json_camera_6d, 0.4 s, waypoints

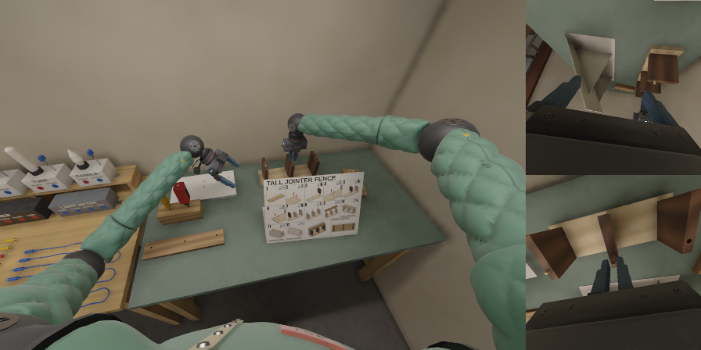R 153 -86 1019, 0 67 74, 98 -14 12, 13. L -122 -2 853, 70 51 50, 6 -74 67, 110. Base. Camera 860, 0 -67 -74
{"right": {"position": [0.153, -0.086, 1.019], "rotation": [-0.190, -0.726, 0.661, 0.982, -0.143, 0.125], "gripper": 0.013}, "left": {"position": [-0.122, -0.002, 0.853], "rotation": [-0.709, 0.445, 0.547, 0.057, -0.737, 0.673], "gripper": 0.110}, "base": [0.000, 0.000, 0.000]}

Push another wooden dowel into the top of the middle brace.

{"right": {"position": [0.153, -0.090, 1.015], "rotation": [-0.190, -0.726, 0.661, 0.982, -0.143, 0.126], "gripper": 0.013}, "left": {"position": [-0.122, -0.002, 0.853], "rotation": [-0.709, 0.445, 0.547, 0.057, -0.737, 0.673], "gripper": 0.110}, "base": [0.000, 0.000, 0.000]}
